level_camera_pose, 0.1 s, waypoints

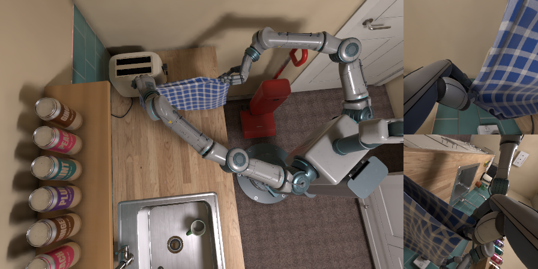R 95 879 435, -93 32 -15, 22 17 -96, 0, tips 15 42 123, 22 54 121, 4 49 124, -13 47 120, -28 50 106. L -253 882 399, -60 78 16, 0 20 -98, 0, tips 19 -45 121, 21 -59 122, 7 -49 124, -13 -48 119, -28 -50 106. Camera 1358, 0 98 22, 100 0 0
R524720359407532485522517404000t500500500i500500500m500500500r500500500l500500500 L437721350440578516500520402000t500500500i500500500m500500500r500500500l500500500

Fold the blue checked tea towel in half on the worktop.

R524720359407533484522516404001t505534480i498481492m501489494l500501500 L437720350t501471482i499516495m499512494r500499500l500499500
